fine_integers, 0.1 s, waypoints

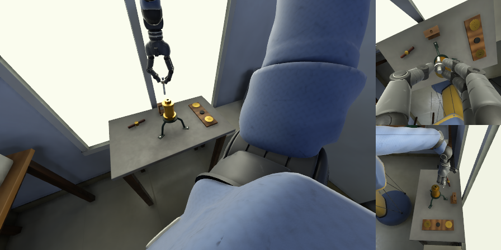R 638 -450 310, 0 0 -100, -73 -68 0, 16, tips 0 -20 176, 15 19 178, -15 19 178. Base. Camera 109 -67 608, 47 -52 -71, -74 -67 0
63827,-45019,30958,28774,-12580,48,1626,0,-2001,17632,1517,1864,17817,-1517,1885,17827,0,0,0

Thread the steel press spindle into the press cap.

60041,-43230,33222,31430,285,-26,209,0,-569,17045,1517,688,17421,-1517,648,17348,16,75,1
